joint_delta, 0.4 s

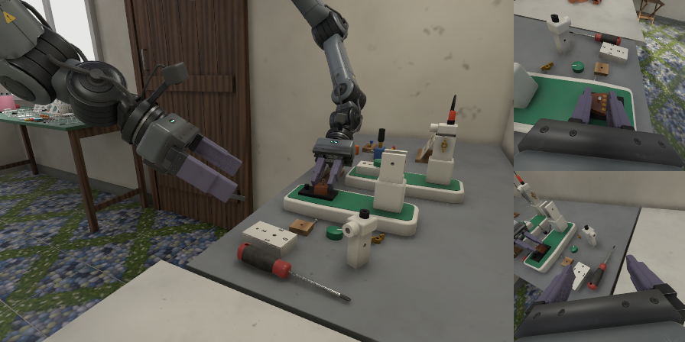R joints 21 76 -107 116 44 -7 -134, 282 -289 979, 71 40 -57, 49 -87 0, 94. L joints 34 37 -92 80 -18 16 -157, 326 32 869, 0 -82 -57, -100 1 -1, 29. Torso joints 640. Base. Camera 530 -627 1127, -48 82 -32, 87 50 -2

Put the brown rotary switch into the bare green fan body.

L500498499494500505499495 B500500500
